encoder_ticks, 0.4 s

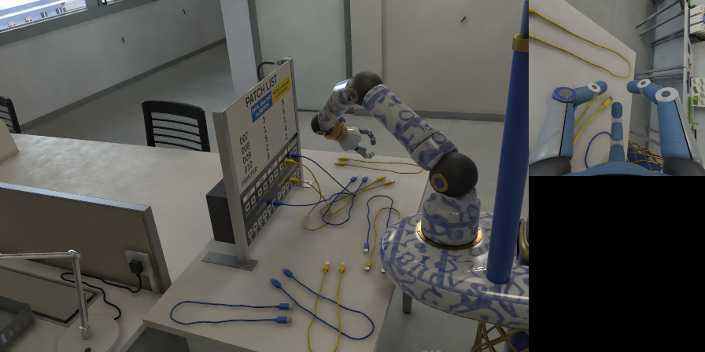R joints 32 56 -9 77 128 -62 5, 387 -491 134, -48 -62 -62, -87 30 38, 34, tips 0 -25 146, 22 13 146, -22 13 147. Torso joints 563. Base. Camera -5 1121 938, 41 -78 -47, -91 -40 -12
2406,2683,1948,2928,3500,1343,2101,34,0,-25,146,22,13,146,-22,13,147,563,0,0,2048

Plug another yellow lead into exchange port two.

2406,2703,1948,2924,3497,1352,2115,34,0,-25,146,22,13,146,-22,13,147,563,0,0,2048
